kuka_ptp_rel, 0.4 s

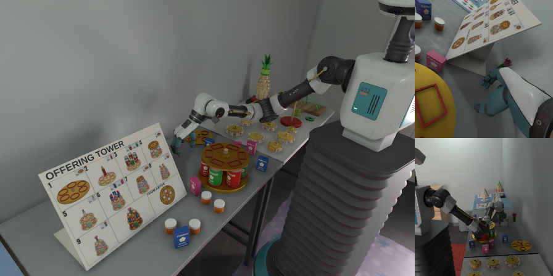R joints 15 41 95 39 -70 3, 510 -457 98, 0 0 -100, 100 0 0, 46, tips 15 16 125, 24 77 125, 6 77 125, -10 40 66, -22 39 59. Torso joints 371. Base. Camera 988 364 721, -51 -70 -50, -83 55 6

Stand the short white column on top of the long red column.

PTP_REL {A1 6.67, A2 2.68, A3 -9.55, A4 4.78, A5 0.37, A6 -6.39}
